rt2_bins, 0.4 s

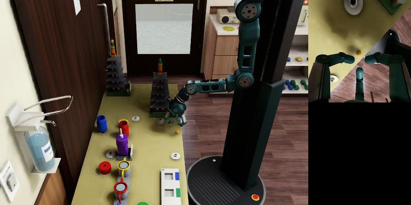R 303 -168 789, -1 0 -100, -90 44 1, 28, tips 0 -22 137, 19 11 136, -19 11 136. Base. Camera 1076 825 1808, -44 -69 -57, -84 54 -1

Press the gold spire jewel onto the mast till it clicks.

0 128 132 114 128 128 130 207 128 128 128 128 128 128 128 128 128 128 128 128
